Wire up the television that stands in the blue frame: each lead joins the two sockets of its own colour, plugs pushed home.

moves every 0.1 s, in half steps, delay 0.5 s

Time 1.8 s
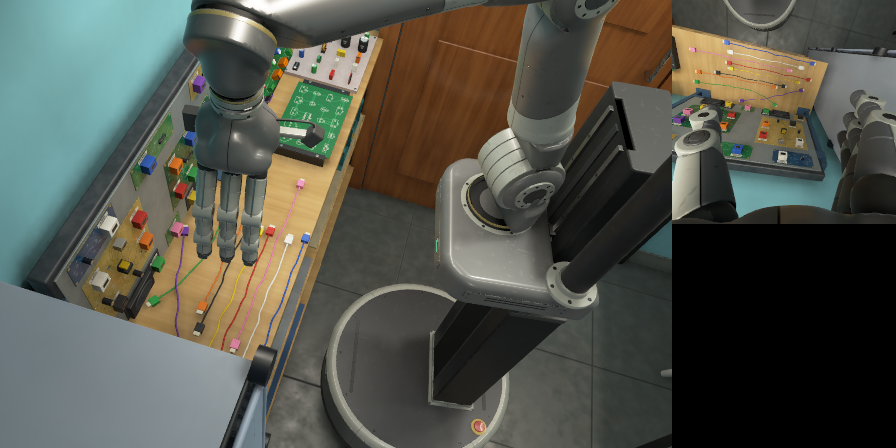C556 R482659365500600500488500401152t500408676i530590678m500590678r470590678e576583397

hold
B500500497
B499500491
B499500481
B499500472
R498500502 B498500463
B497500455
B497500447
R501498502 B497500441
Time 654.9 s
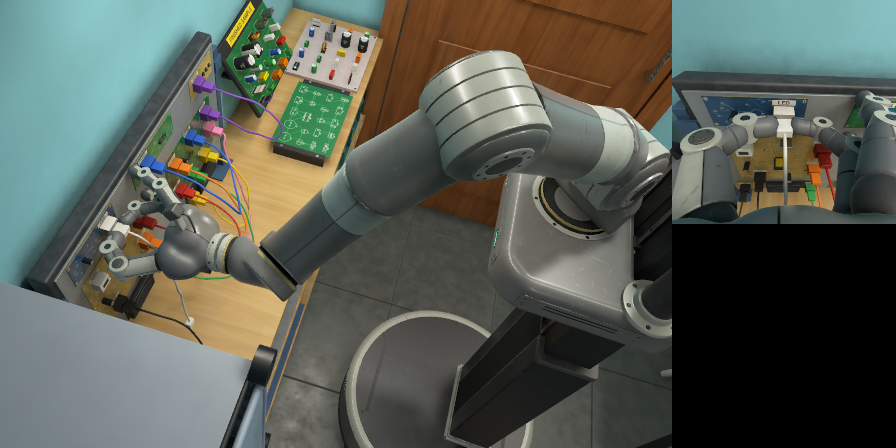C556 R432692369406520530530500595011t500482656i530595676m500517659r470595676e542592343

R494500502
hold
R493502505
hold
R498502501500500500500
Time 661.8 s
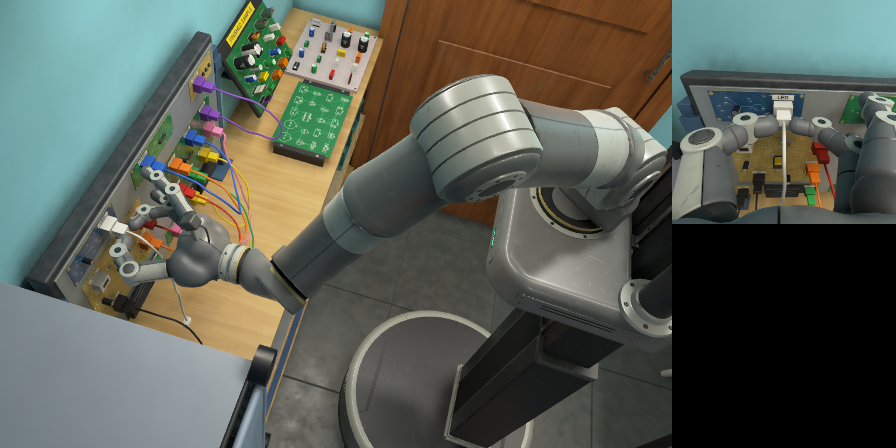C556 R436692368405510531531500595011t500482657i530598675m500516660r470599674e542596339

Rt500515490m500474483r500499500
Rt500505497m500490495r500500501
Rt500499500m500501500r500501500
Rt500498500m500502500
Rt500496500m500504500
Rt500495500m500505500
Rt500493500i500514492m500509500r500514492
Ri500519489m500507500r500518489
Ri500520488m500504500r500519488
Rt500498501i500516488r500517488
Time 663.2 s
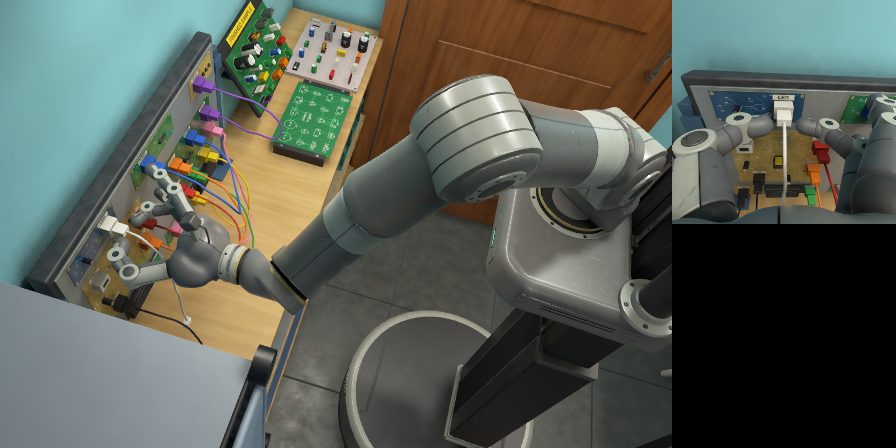C556 R436692368405510531531500595026t500475657i530606670m500524660r470606670e542596339

R540486477490502491500i500501499
R550488469491502488500
R556494462495500487500
R563498458498498484500
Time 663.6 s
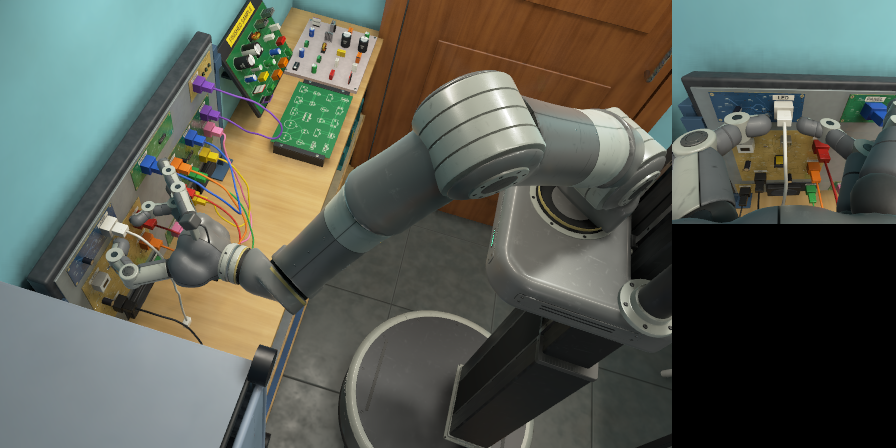C556 R436692368406512531532502595029t500473658i530623658m500525660r470623658e543595340

R568498454499498481500
R568496458500498483500
R563500468502498487500
R558512477503498490500
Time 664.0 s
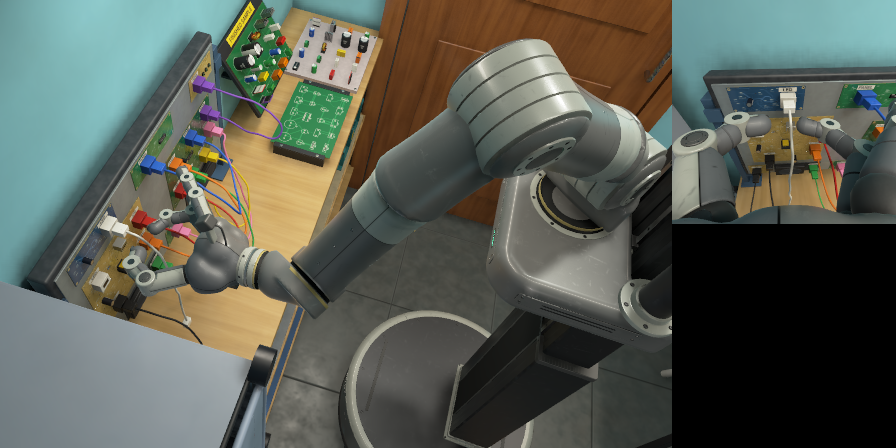C556 R446689362407521531533505594029t500473658i530624657m500525660r470625657e549586340

R551526483504498492500
R548544487504496494500
R545560490505496496500
R534570494505496496500
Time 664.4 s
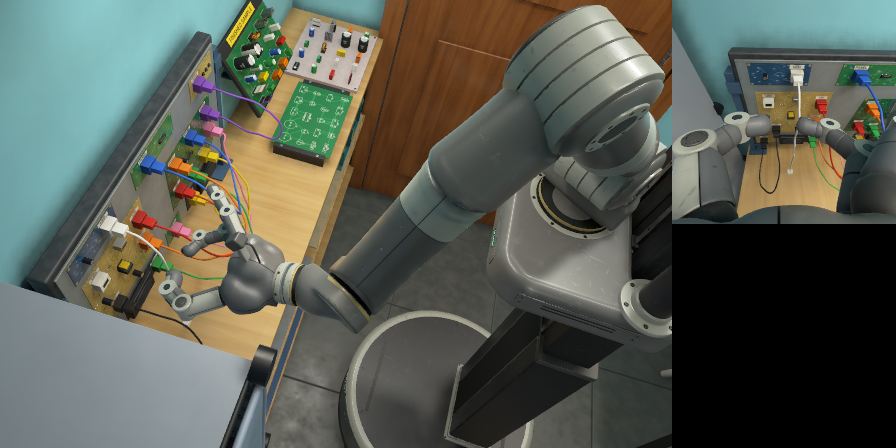C556 R461689352410532529531501595029t500473658i530624657m500525660r470625657e559576340

R523572498505496496500
R511576502506496498500
R505580507508496499500
R503586508509496501500
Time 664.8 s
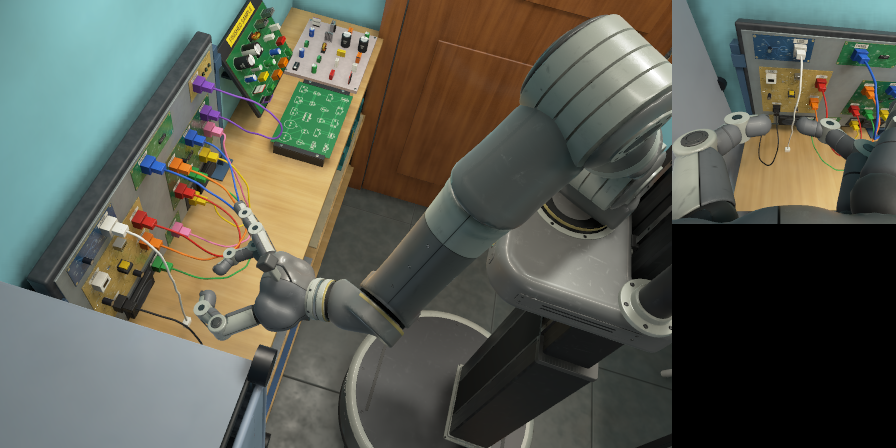C556 R471695349411536528529497596029t500473658i530624657m500525660r470625657e562576337

R503592509508498504500
R504594511508498505500
R504594511508496505500
R503590509508496504500
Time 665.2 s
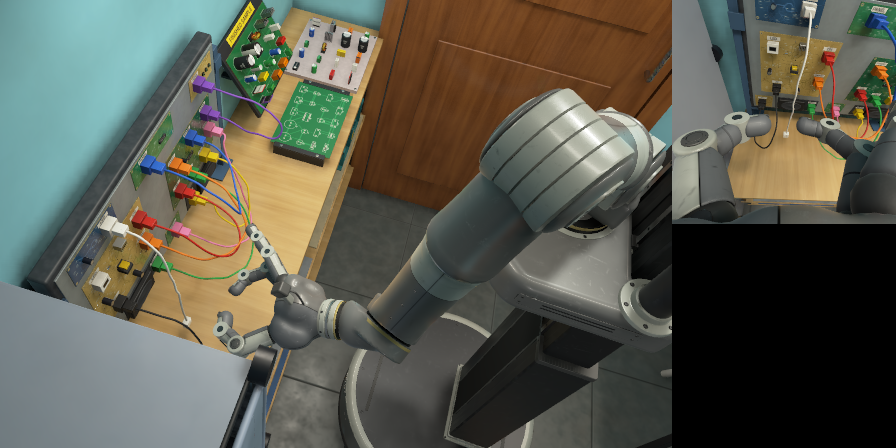C556 R477711348411537527526493596029t500473658i530624657m500525660r470625657e556588328

R502586510508496504500
R498584511507496506500
R493584511505496507500
R486580514505496507500
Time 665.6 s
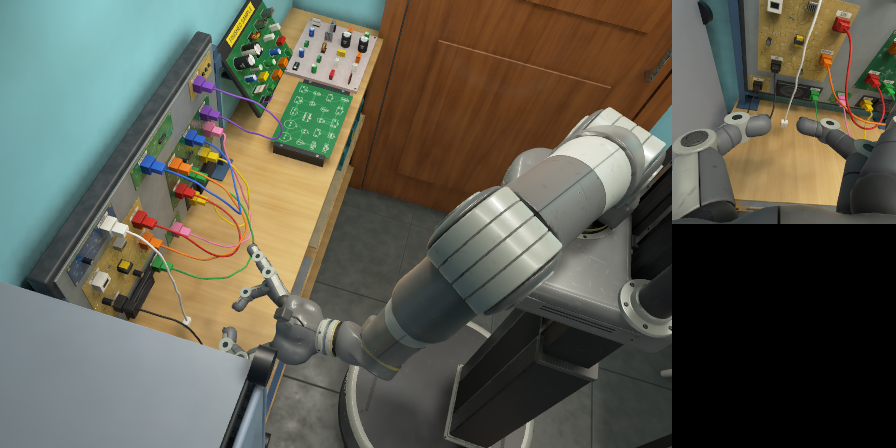C556 R477734351410532528525486596029t500473658i530624657m500525660r470625657e549611318

R482574515505496507500
R485558512504498505500
R488538509503498503500
R495518504501498502500
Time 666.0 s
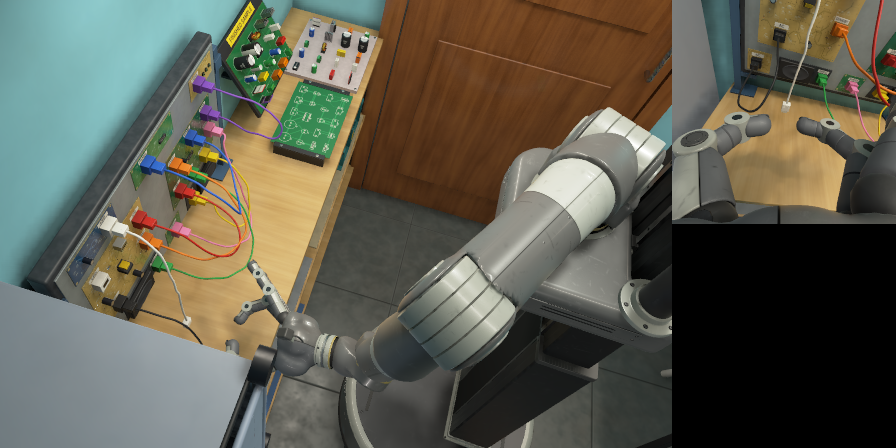C556 R477754353407527527522482596029t500473658i530624657m500525660r470625657e546636313

hold
hold
hold
R489508504
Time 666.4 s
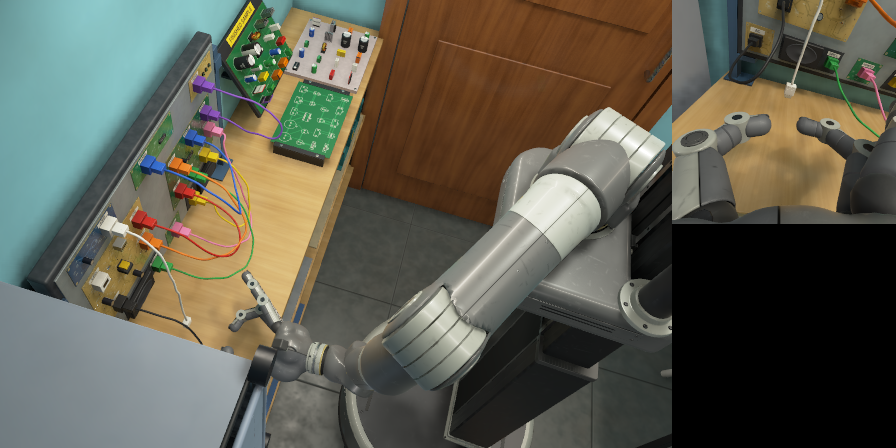C556 R473768356406521526522479595029t500473658i530624657m500525660r470625657e546657314

R478516510500502500500
R469518515
R464516517500502500500
R461508516499504498500
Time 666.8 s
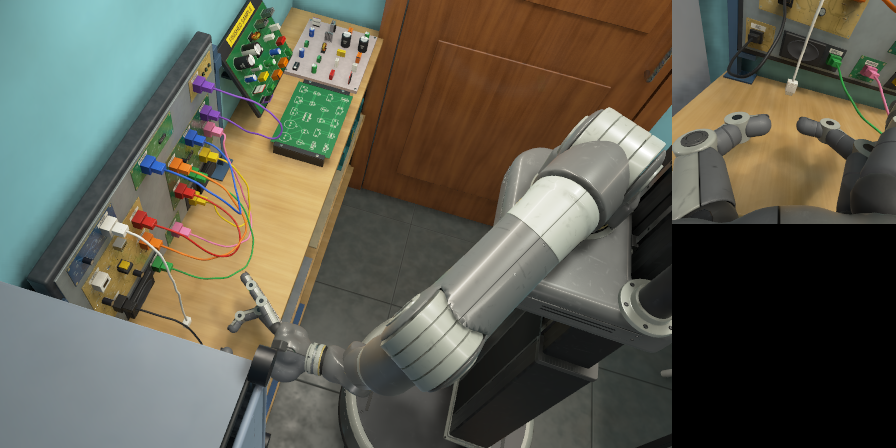C556 R473770356405520525521480596029t500473658i530624657m500525660r470625657e546660315

R461502514499504496500
R461498514496504495500
R462496514493504494500
R470492511492506495500
